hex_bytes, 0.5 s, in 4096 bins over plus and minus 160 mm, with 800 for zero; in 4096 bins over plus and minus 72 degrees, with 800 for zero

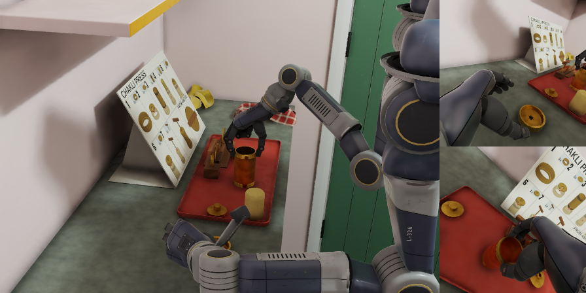R 87 609 1233, 0 100 0, -99 0 11, 50, tips 15 15 124, 24 80 125, 7 80 125, -10 40 64, -21 39 58. L -19 635 871, 26 61 75, 84 23 -49, 85, tips 15 3 124, 21 -97 126, 4 -97 125, -13 -97 122, -28 -98 106. Base. Camera 1511, 1 44 90, 100 -3 0

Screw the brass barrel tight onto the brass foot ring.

7FB8016FE800800800A3C80A8567DF7F87B47F07FE7B67F08027FE7C67FD8067D48008008008008008001D0800800800800800800800800800800800800800800800800800800
